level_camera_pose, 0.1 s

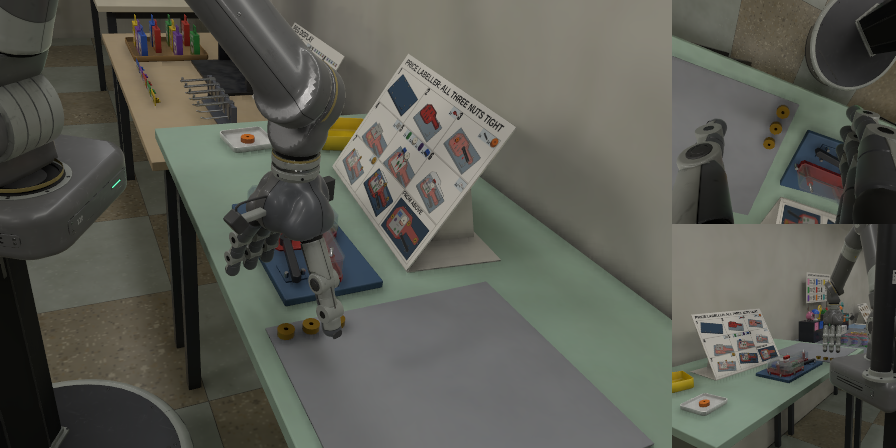R -21 498 662, 0 100 0, -67 0 74, 152, tips 0 -91 176, 30 91 178, 0 90 179, -30 90 178. Base. Camera 1450, 5 51 86, 100 -9 0
R495624416500600500433500574152t500500500i500500500m500500500r500500500 B500500500

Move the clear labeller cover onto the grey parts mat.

R494620420500600500437500577152t500499500
